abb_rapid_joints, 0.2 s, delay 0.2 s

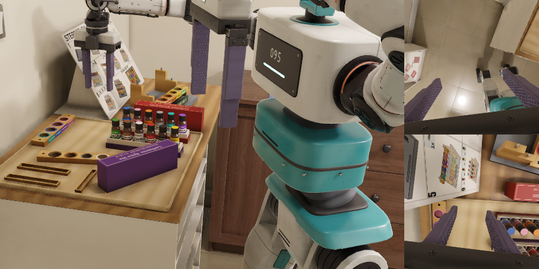R joints 96 75 -91 74 -89 95 122, 446 -558 129, -1 0 -100, -84 54 1, 60. L joints 140 48 -102 101 -53 108 -125, 369 239 368, 0 0 -100, 0 -100 0, 128. Torso joints 380. Base. Camera 617 908 631, -30 -86 -41, -95 31 6
T_ROB_R: MoveAbsJ [95.9,74.9,-91.5,74.2,-89.5,95.0,122.2], vmax, fine, tool0;
T_ROB_R: g_MoveTo 59.6;
T_ROB_L: MoveAbsJ [139.9,48.4,-102.4,100.8,-52.6,108.4,-124.9], vmax, fine, tool0;
T_ROB_L: g_MoveTo 128.0;
Set_torso [379.7];
Set_base [0.0,0.0,0.0];

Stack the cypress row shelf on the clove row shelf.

T_ROB_R: MoveAbsJ [94.6,56.9,-94.3,54.3,-87.9,91.3,118.5], vmax, fine, tool0;
T_ROB_L: MoveAbsJ [139.9,48.3,-102.4,100.7,-52.5,108.5,-124.9], vmax, fine, tool0;
